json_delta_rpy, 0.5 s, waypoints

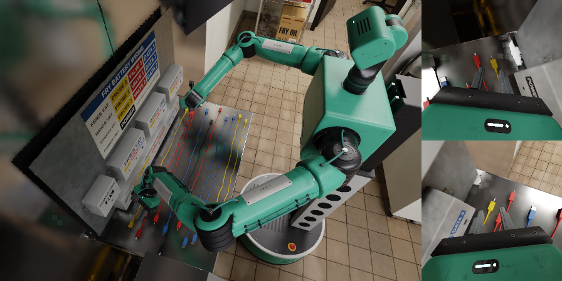R 701 -206 69, 32 -52 -79, -85 -53 0, 37. L 699 446 57, 27 55 -79, 90 -44 0, 33. Base. Camera 365 726 1043, 12 -60 -79, -96 -27 5

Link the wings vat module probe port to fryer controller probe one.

{"right": {"position": {"x": 3.8, "y": -0.5, "z": -4.1}, "rotation": {"roll": 0.0, "pitch": -0.7, "yaw": -0.4}}, "left": {"position": {"x": 0.8, "y": 0.6, "z": -1.1}, "rotation": {"roll": 0.0, "pitch": -0.1, "yaw": -0.1}}, "base": {"forward": 0.2, "left": 0.1, "turn_left": 0.0}}
